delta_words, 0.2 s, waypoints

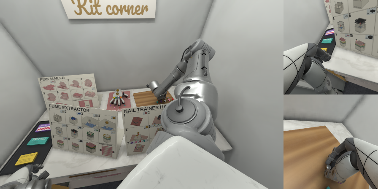R 176 636 657, 0 100 0, 79 0 61, 11, tips 16 36 134, 25 65 135, 7 63 135, -11 44 71. L -413 527 59, 0 100 0, 80 0 -61, 104, tips 9 10 133, 25 -112 135, 6 -113 135, -11 -113 131. Base. Head -53 41. Camera 660, 0 66 75, 100 0 0

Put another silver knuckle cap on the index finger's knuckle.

R right 0 close 6t501502500i500496500m500495500r500500500 L right 0 B500500500 E501500
